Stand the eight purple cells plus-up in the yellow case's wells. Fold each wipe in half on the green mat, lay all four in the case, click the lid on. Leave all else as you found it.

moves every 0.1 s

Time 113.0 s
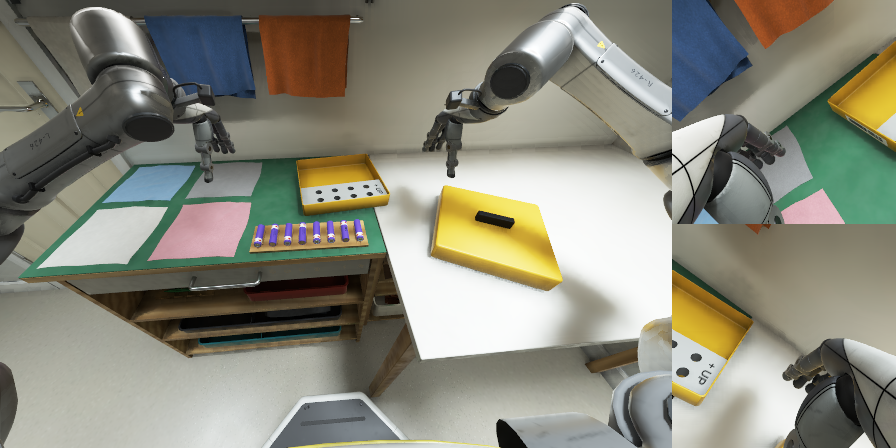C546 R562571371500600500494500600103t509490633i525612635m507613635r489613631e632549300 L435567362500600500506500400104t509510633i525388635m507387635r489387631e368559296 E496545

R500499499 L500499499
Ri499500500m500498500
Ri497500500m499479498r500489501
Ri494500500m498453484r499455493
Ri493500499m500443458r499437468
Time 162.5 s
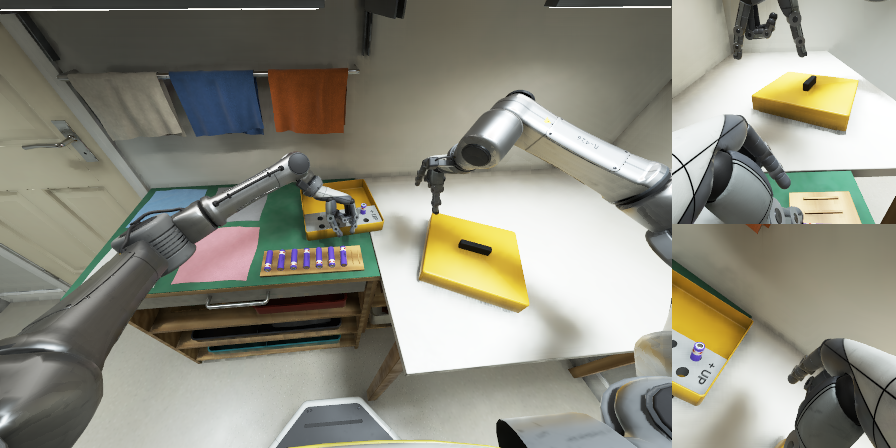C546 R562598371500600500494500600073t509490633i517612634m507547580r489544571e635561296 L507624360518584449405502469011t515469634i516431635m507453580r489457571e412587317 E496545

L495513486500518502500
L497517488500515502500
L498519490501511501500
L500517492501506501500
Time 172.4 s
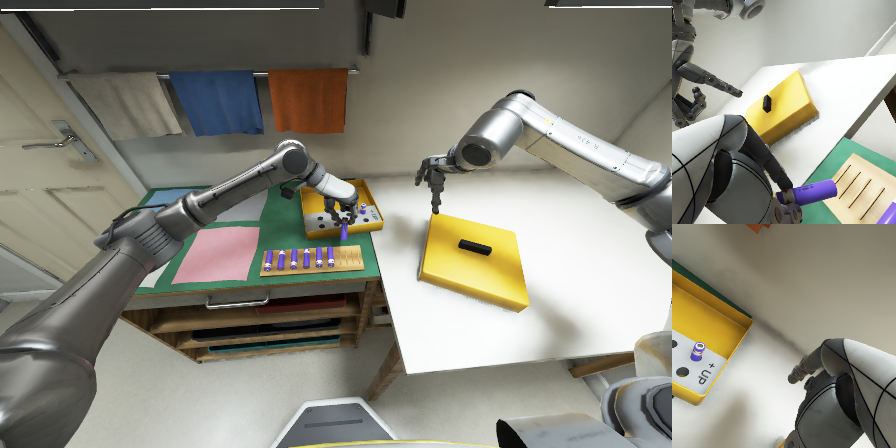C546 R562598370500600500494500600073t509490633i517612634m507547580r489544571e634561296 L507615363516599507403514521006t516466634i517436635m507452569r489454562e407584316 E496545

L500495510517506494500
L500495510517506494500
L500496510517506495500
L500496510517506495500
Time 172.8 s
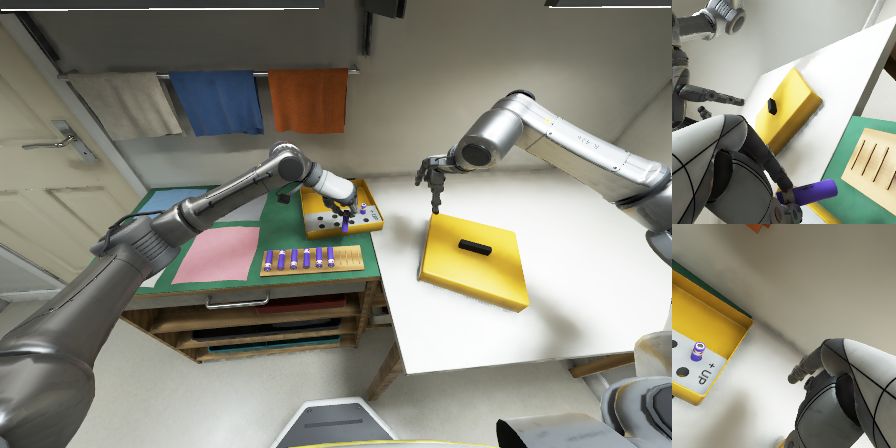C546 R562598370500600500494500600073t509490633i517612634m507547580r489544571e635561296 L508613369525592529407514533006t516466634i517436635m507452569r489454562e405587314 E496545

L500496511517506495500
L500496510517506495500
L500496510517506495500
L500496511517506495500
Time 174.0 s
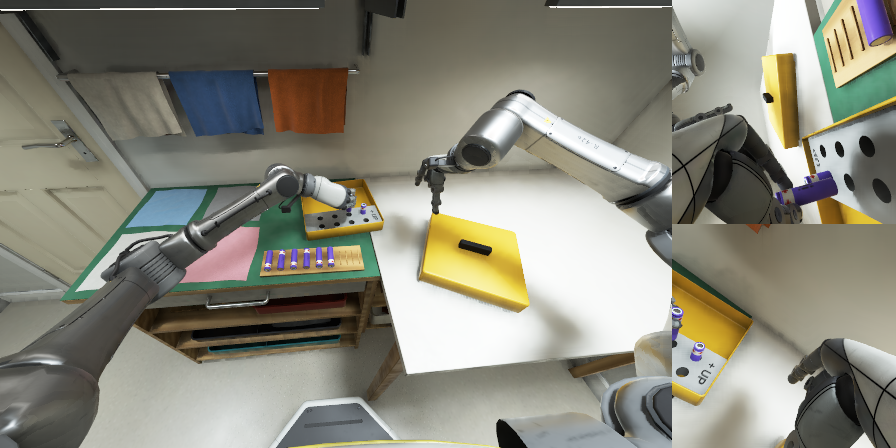C546 R562598370500600500494500600073t509490633i517612634m507547580r489544571e634561296 L510616387550553568419501559005t516466634i517436635m507452570r489454562e405599308 E496545

L499510499t501494499i501506499m500499500
L499508499
Lm500500501r500500501
hold
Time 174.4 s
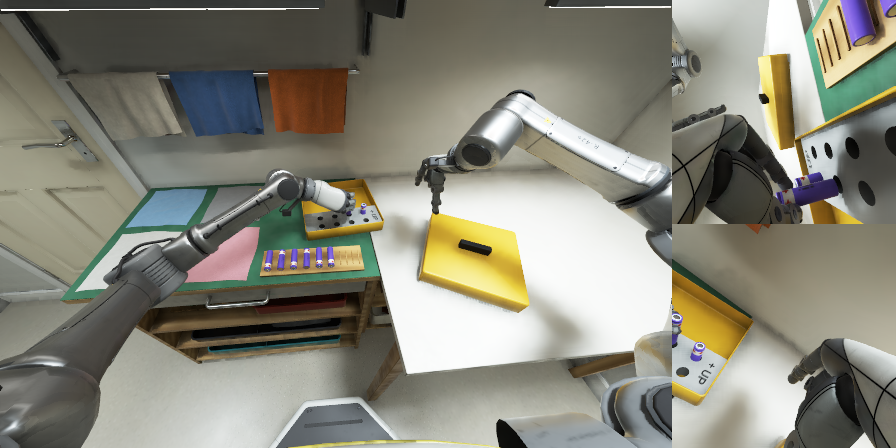C546 R562598370500600500494500600073t509490633i517612634m507547580r489544571e635561296 L510619387550553568419501559006t516466634i518436636m507452570r489454562e405601307 E496545

hold
hold
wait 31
L500501498500500498500
L500503498500500497500
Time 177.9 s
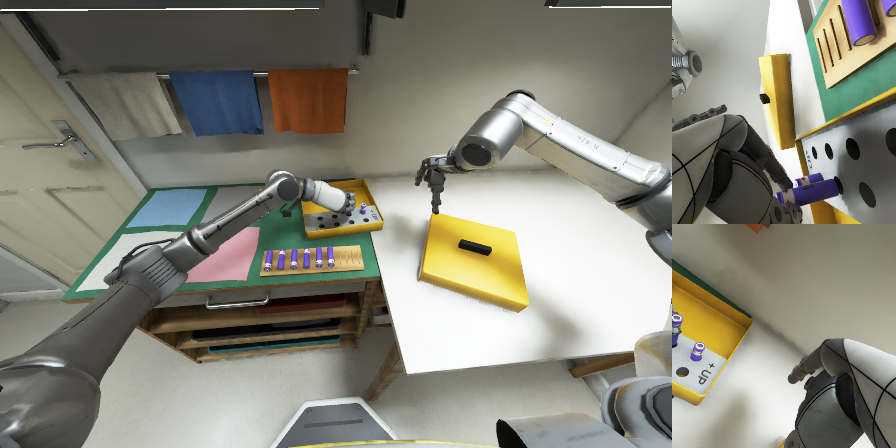C546 R562598371500600500494500600073t509490633i517612634m507547580r489544571e634561296 L510619387551553568419503559006t516466634i518436636m507452570r489454563e405601307 E496545

hold
hold
hold
hold
Lt502494499i500507498
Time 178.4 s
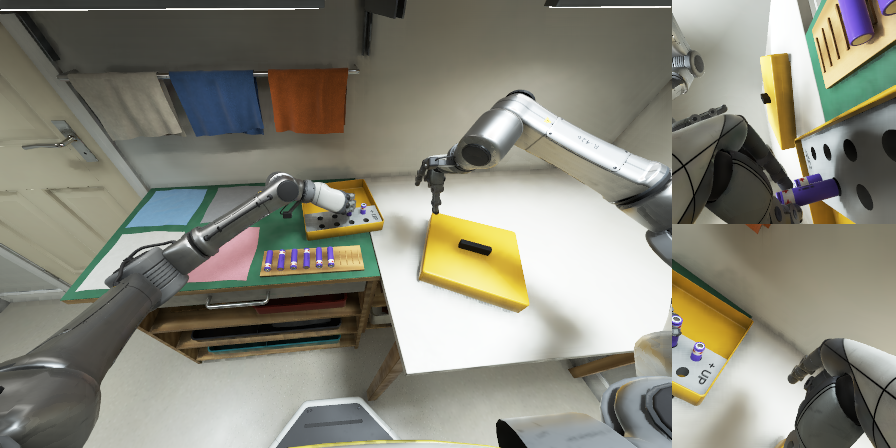C546 R562598371500600500494500600073t509490633i517612634m507547580r489544571e635561296 L510620387552552568419503559006t516466634i518436636m507452570r489454563e405602306 E496545

Lt502494499
Lt502494499
Lt503494499
Lt503494499
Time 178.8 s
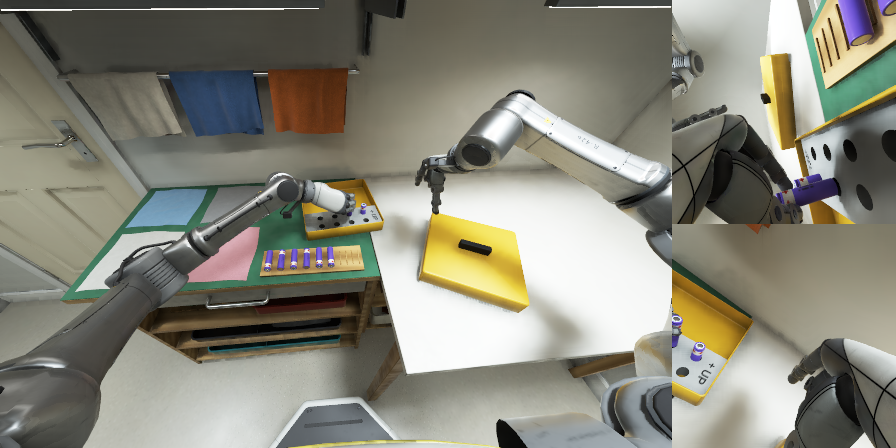C546 R562598371500600500494500600073t509490633i517612634m507547580r489544571e635561296 L510620387552552568419503559006t516466634i517436636m507452570r489454563e405602306 E496545

Lt503494498i501506498
Lt503494498
L500499498t503494498
Lt503494499
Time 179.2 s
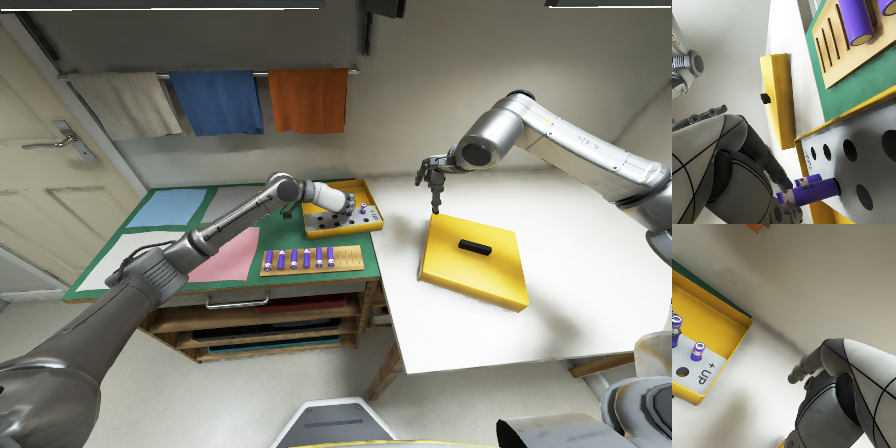C546 R562598371500600500494500600073t509490633i517612634m507547580r489544571e635561296 L511620387552552568419503559006t516466634i517436636m507452570r489454563e405602306 E496545

Lt503494499
L499499499t503494499
Lt503494499
Lt503494499
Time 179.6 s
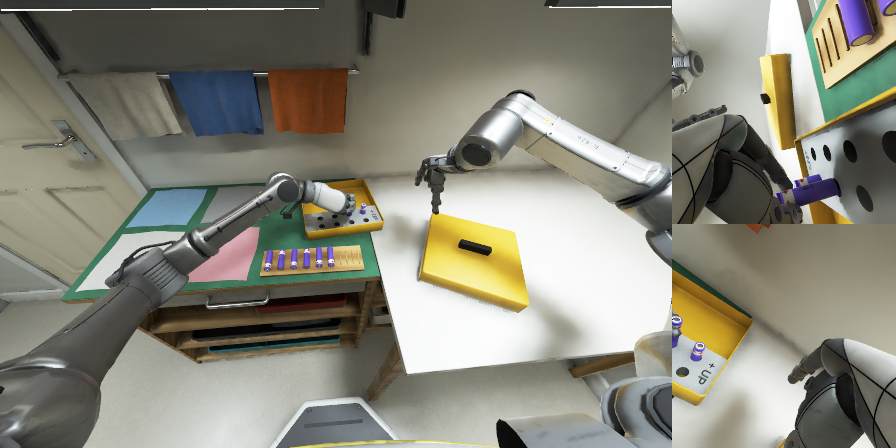C546 R562598371500600500494500600073t509490633i517612634m507547580r489544571e635561296 L511620387552552568419503559006t516466634i517436635m507452570r489454563e405602306 E496545

Lt503494498
Lt503493498
Lt503494498
Lt503494499
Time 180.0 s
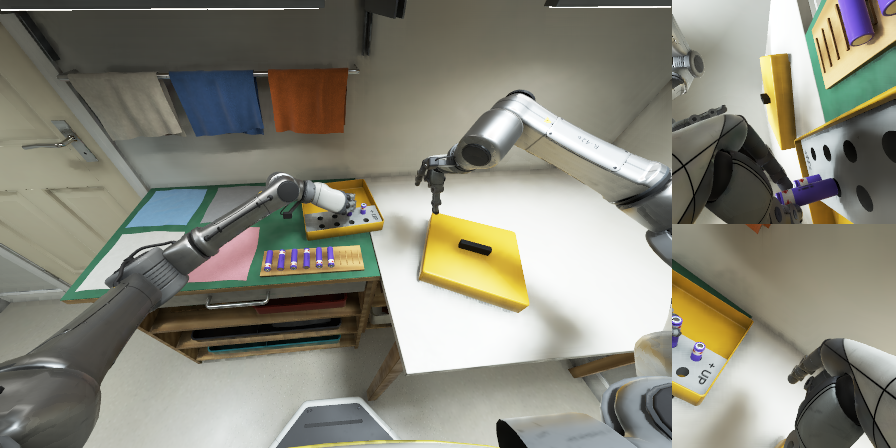C546 R562598371500600500494500600073t509490633i517612634m507547580r489544571e635561296 L511620387552552568419503559006t516466634i517436636m507452570r489454563e405602306 E496545

Lt503494499
Lt503494499
Lt503494499
Lt503494499
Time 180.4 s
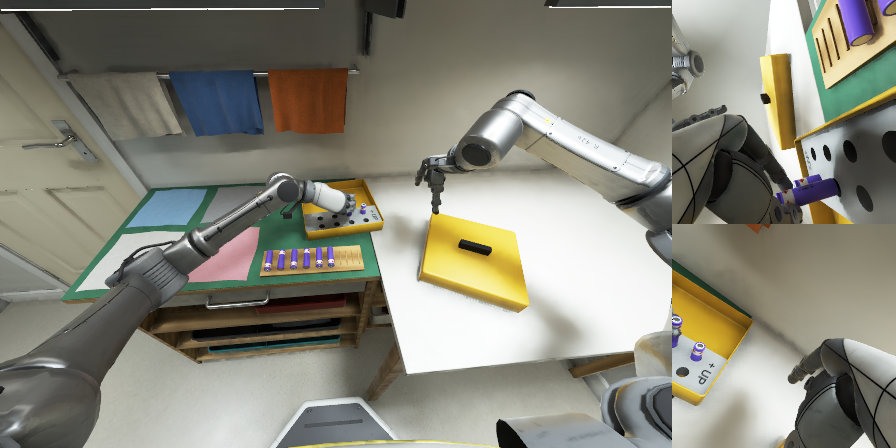C546 R562598371500600500494500600073t509490633i517612634m507547580r489544571e635561296 L511620387552552568419503559006t516466634i517436635m507452570r489454563e406602306 E496545

Lt503494499
Lt503494498
Lt503494498
Lt503494499
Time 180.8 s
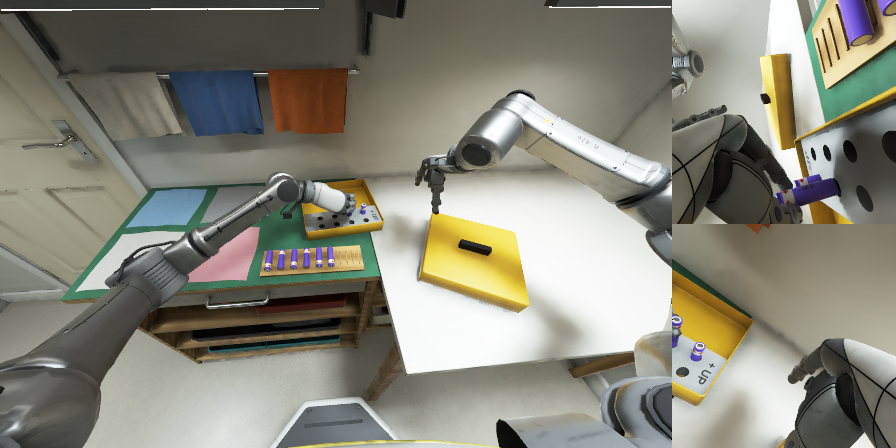C546 R562598371500600500494500600073t509490633i517612634m507547580r489544571e635561296 L511620387552552568419503559006t516466634i517436636m507452570r489454563e405602306 E496545

Lt503494499
Lt503494499
Lt503494499
Lt503494499
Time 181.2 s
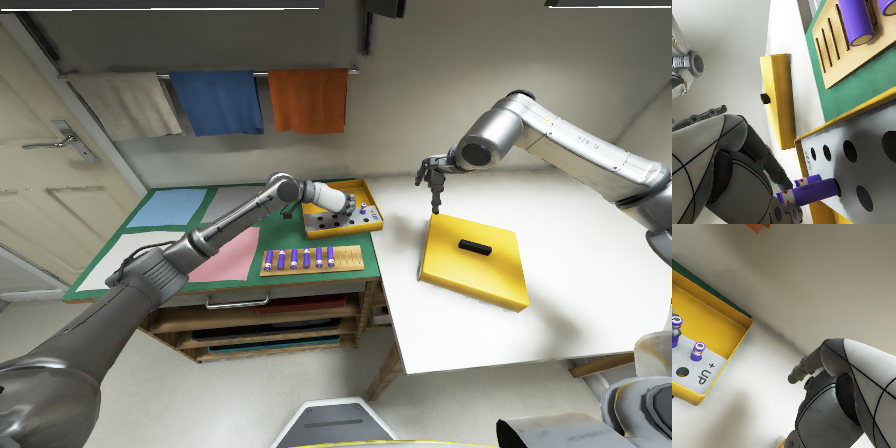C546 R562598371500600500494500600073t509490633i517612634m507547580r489544571e635561296 L511620387552552568419503559006t516466634i517436635m507452570r489454563e405602306 E496545

Lt503494498
Lt503494498
Lt503494498
Lt503494499
